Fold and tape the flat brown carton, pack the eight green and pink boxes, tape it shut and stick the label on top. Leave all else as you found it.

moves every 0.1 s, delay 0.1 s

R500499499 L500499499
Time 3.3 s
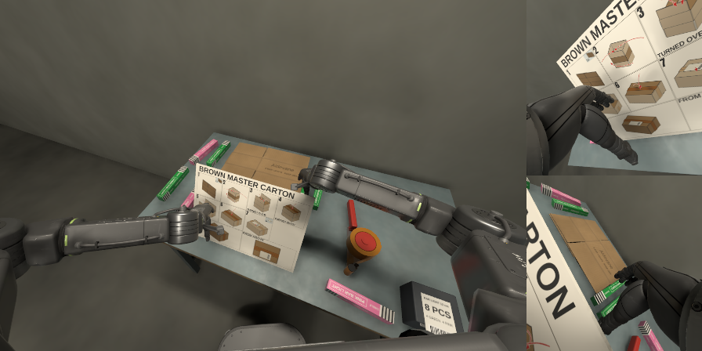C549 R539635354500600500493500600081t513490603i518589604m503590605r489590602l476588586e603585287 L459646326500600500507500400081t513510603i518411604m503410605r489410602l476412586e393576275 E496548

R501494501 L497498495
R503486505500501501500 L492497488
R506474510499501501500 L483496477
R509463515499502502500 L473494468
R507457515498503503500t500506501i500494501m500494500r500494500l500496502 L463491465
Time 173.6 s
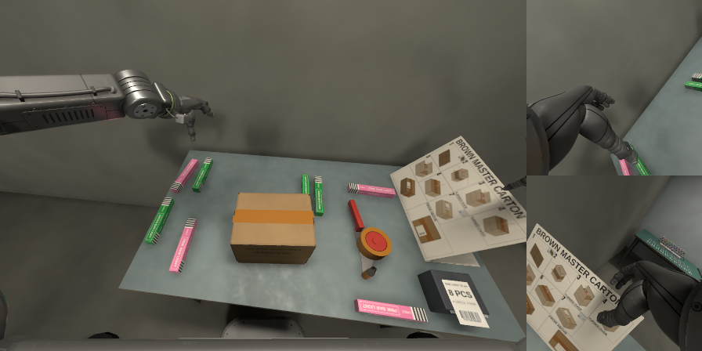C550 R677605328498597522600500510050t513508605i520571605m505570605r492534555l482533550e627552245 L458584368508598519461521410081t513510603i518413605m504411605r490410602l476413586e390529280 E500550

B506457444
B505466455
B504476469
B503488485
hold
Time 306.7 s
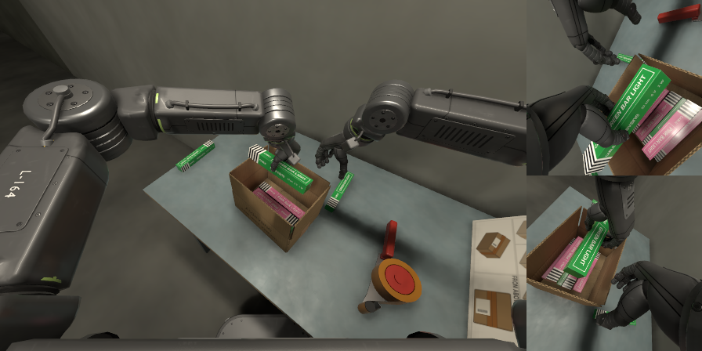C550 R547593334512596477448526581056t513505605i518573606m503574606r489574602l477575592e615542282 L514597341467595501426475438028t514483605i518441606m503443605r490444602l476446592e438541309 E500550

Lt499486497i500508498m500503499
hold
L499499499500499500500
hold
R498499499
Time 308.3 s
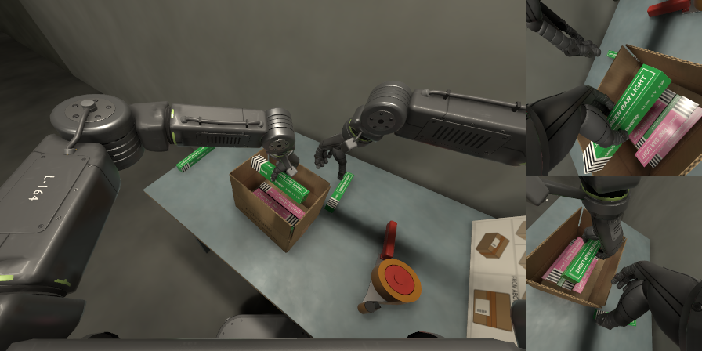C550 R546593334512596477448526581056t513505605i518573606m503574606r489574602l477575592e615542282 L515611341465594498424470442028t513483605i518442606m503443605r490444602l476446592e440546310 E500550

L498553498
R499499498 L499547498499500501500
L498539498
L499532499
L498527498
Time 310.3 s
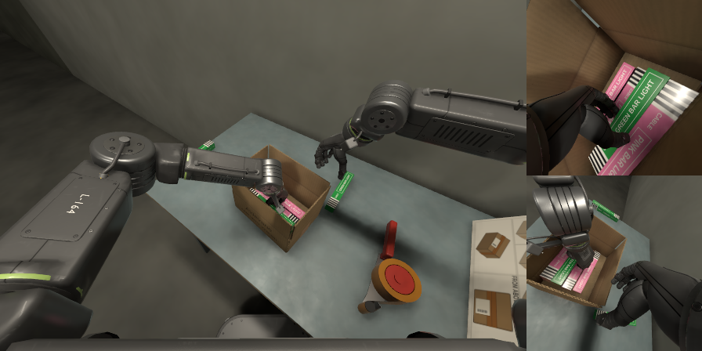C550 R546593334512596477448526581056t513505605i518573606m503574606r489574602l477575592e615542282 L509641335462592494425466443039t513488605i518435606m503436605r489438602l476439592e440563309 E500550

Li500499500l501495500
Lr500499500
Lm501500500
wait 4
L498499499
hold
hold
L498499499
hold
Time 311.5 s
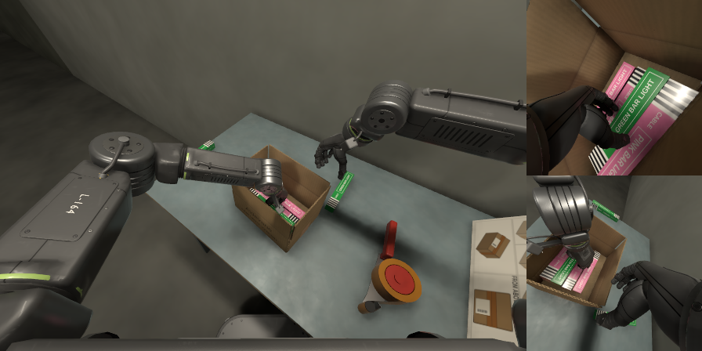C550 R546593334512596477448526581056t513505605i518573606m503574606r489574602l477575592e615542282 L509641335462592494425466443042t513488605i518433606m504434605r489434602l477432592e440563309 E500550

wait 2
L499490499t500505500i499495500m500495500r500494500l500495500
L500479500t500507500i499493500m500492500r500492500l500493499
L502466502
L505457504
L506447506501500499500m500499500l500499500e499472502
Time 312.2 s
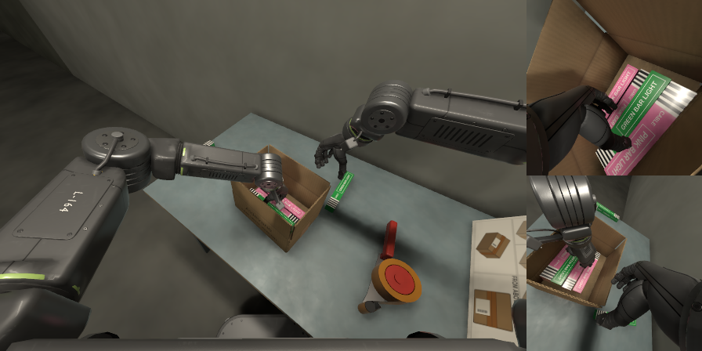C550 R546593334512596477448526581056t513505605i518573606m503574606r489574602l477575592e615542282 L509635336462592495425466443054t512494605i517427606m504427605r489427602l477426591e439560309 E500550

L507441506503500498500e497468502
L505439505504500496500e495468500
L503440503505500495500e492469498
L501443501504500496500
L500449500503500497500
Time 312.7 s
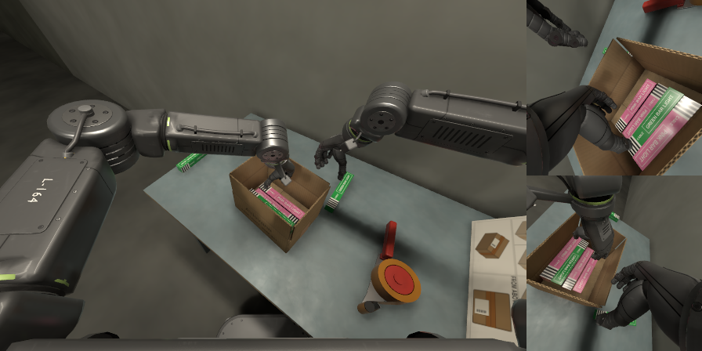C550 R546594334512596477448526581056t513505605i518573606m503574606r489574602l477575592e615542282 L512611339466594499424471442056t512495605i517427606m504426605r489426602l477425591e437547310 E500550

L500460500
L500471500
L500484499
hold
hold
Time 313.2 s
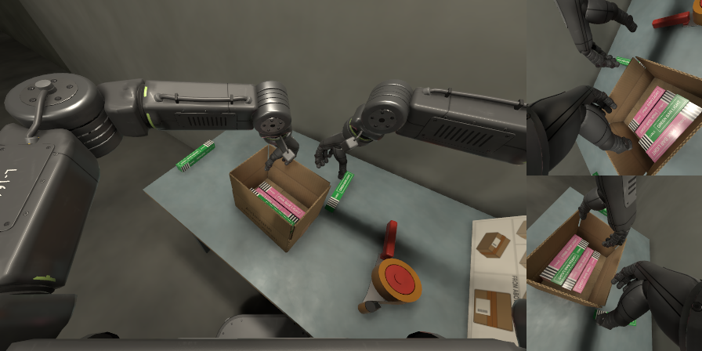C550 R546593334512596477448526581056t513505605i518573606m503574606r489574602l477575592e615541282 L513593339468595501423475441056t512495605i517427606m504426605r489426602l477425591e435539309 E500550

hold
hold
B498497498
B495493495
B495493495
hold
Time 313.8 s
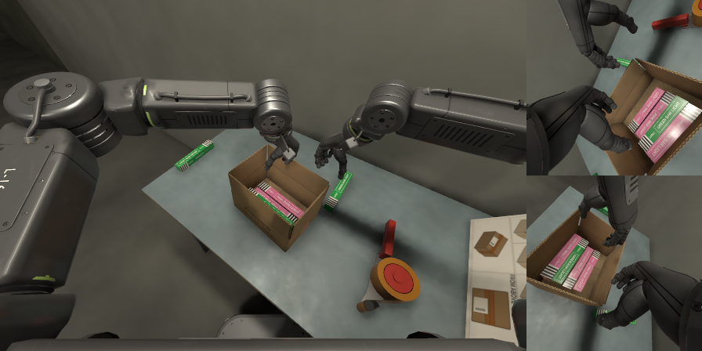C550 R547593333513596477448526581056t513505605i518573606m503574606r489574602l477575592e616541281 L513593339468595501423475441056t512495605i517427606m504426605r489426602l477425591e436538308 E500550

hold
hold
L496500501
hold
hold
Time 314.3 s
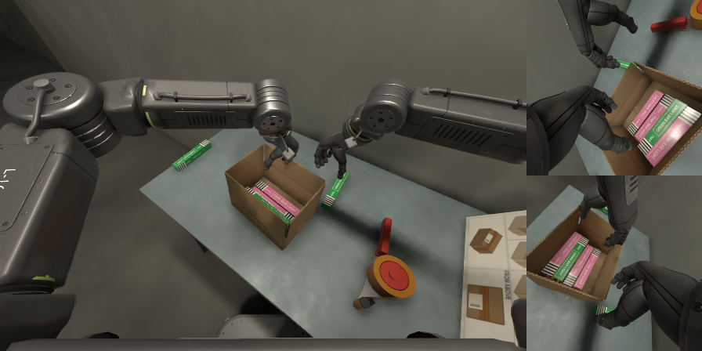C550 R546593334513596477448526581056t513505605i518573606m503574606r489574602l477575592e616541282 L513593339468595501423475441056t512495605i517427606m504426605r489426602l477425591e436538308 E500550

hold
hold
hold
R504505505501498501500
R511512511502495502500
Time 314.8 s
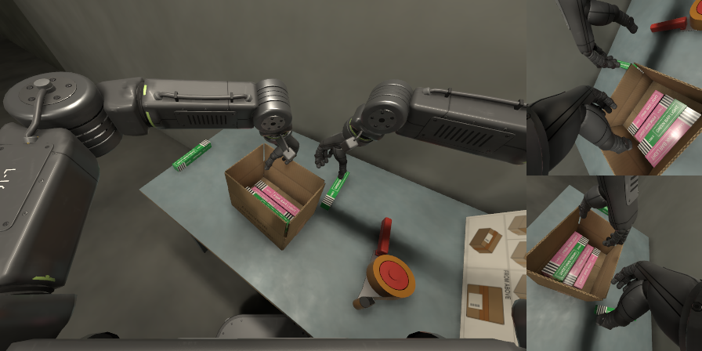C550 R546593334512596477448526581056t513505605i518573606m503574606r489574602l477575592e615541282 L513593339468595501423475441056t512495605i517427606m504426605r489426602l477425591e435538309 E500550

R520521519504491503500
R527529526505488504500
R532534531507486505500
R535536534507486506500
R536537535508486506500
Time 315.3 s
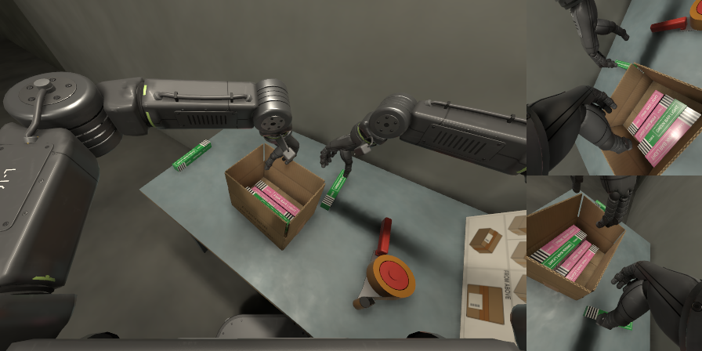C550 R555602343510598483436519574056t513505605i518573606m503574606r489574602l477575592e617548280 L513593339468595501423475441056t512495605i517427606m504426605r489426602l477425591e435538309 E500550

R535538535508485505500
R533541533508484505500
R530545530508484505500
R523549523507488505500
R516551516505492503500e483529512
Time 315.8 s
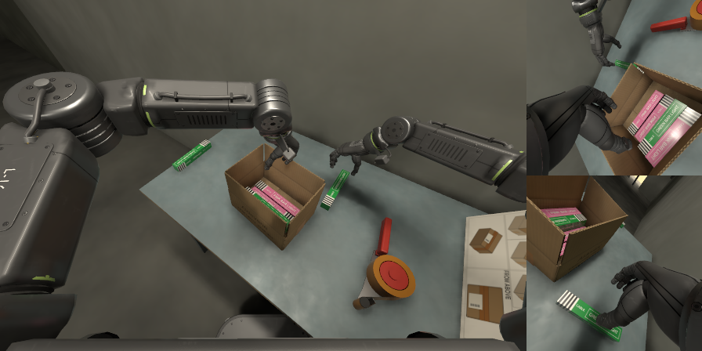C550 R570620359504600495419506558056t513505605i518573606m503574606r489574602l477575592e615559282 L513593339468595501423475441056t512495605i517427606m504426605r489426602l477425591e435538309 E500550

R509544508503495502500e484524511
R503533503502497501500
R500518501
hold
hold
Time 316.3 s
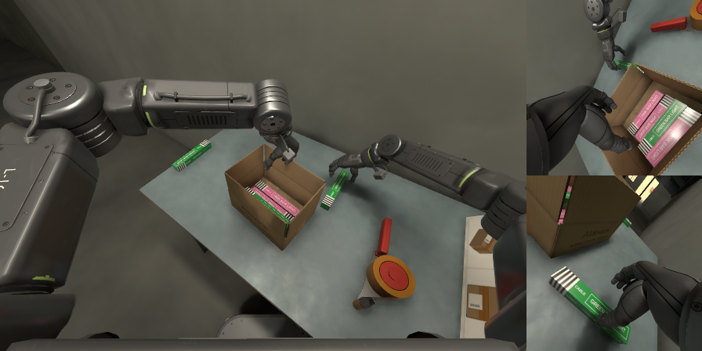C550 R575638363500600500414500551056t513505605i518573606m503574606r489574602l477575592e610569285 L513593339468595501423475441056t512495605i517427606m504426605r489426602l477425591e435538308 E500550

hold
R499508498
R499517498
R499525498
R499528499
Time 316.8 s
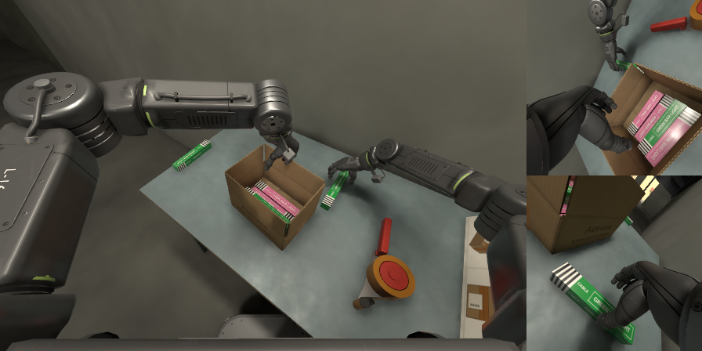C550 R575642363500600500414500551056t513505605i518573606m503574606r489574602l477575592e609570286 L513593339468595501423475441056t512495605i517427606m504426605r489426602l477425591e435538309 E500550

R499526499
R499522499
R499513499
R499505499
hold
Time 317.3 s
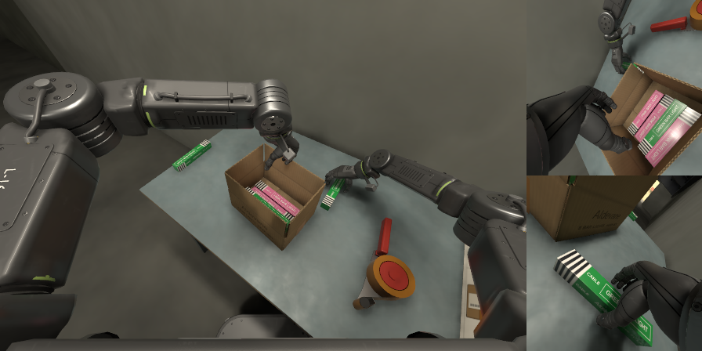C550 R575652363500600500414500551056t513505605i518573606m503574606r489574602l477575592e605577287 L513593339468595501423475441056t512495605i517427606m504426605r489426602l477425591e435538308 E500550

Rt500502500m500497500r500498500l500497500
Rt500504500i500498500m500495500r500496500l500495500
Rm500495500r500495500
Rt500504500i500497500m500495500r500495500l500496500
Rt500504500m500494500r500495500l500495500
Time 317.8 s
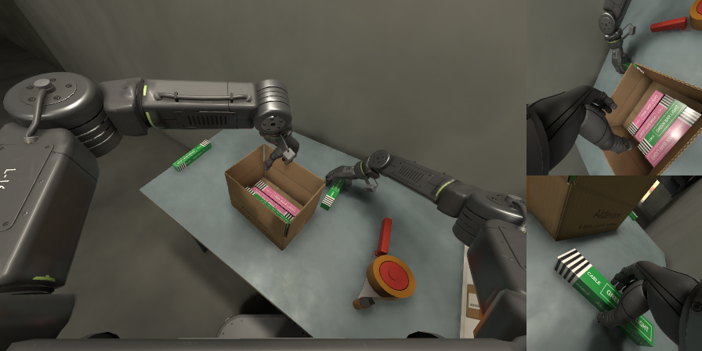C550 R575652363500600500414500551049t513508605i518572606m504569606r489569602l477570592e605577287 L513593339468595501423475441056t512495605i517427606m504426605r489426602l477425591e435538308 E500550

Rt500504500i500497500m500494500r500495500l500495500
Rt500504500i500497500m500494500r500495500l500495500
Rt500504500i500496500m500494500r500495500l500495500
Rt500504500i500495500m500494500r500494500l500495500
Rt500505500i500494500m500494500r500494500l500495500
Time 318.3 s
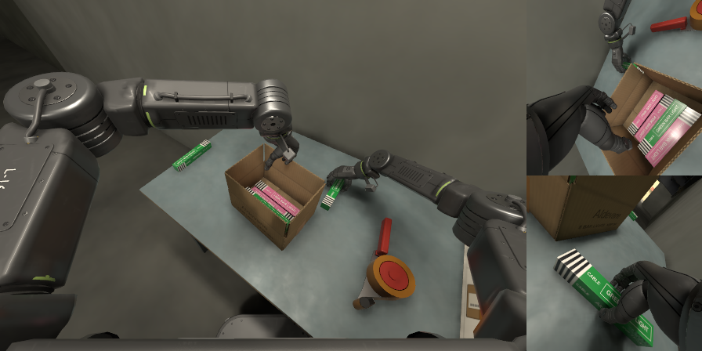C550 R575652363500600500414500551036t513514605i518567606m504560606r489562602l477562592e605577287 L513593339468595501423475441056t512495605i517427606m504426605r489426602l477425591e435538308 E500550

Rt500505500i500494500r500494500l500495500
Rt500500499i500493499m500499499r500494500l500495500
Rt500499500i500493500r500494500l500495500
Ri500494500r500499499l500495500
Rt500504500i500499500m500499500r500498499l500498500
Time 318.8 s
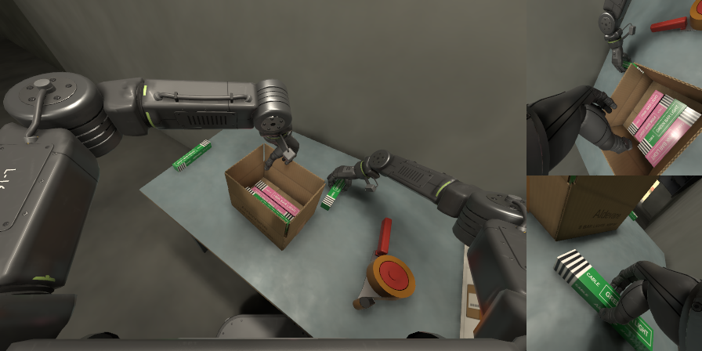C550 R575652363500600500414500551031t513513605i518557606m504557605r489554603l477554592e605577287 L513593339468595501423475441056t512495605i517427606m504426605r489426602l477425591e435538308 E500550

Rt500511499i499499499m500498500
Rt501516497i499496498m500496499
Rt501516497i500494498
Rt500516496i500491498m500494498r501497499
Rt499515497l500499500
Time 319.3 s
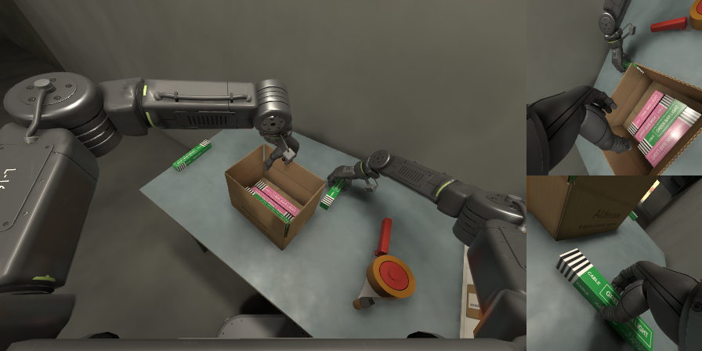C550 R575652363500600500414500551028t514516605i518558605m503556605r489554602l477553592e605577287 L513593339468595501423475441056t512495605i517427606m504426605r489426602l477425591e435538308 E500550

hold
hold
R499489499
R499477499
R499456499e515473496
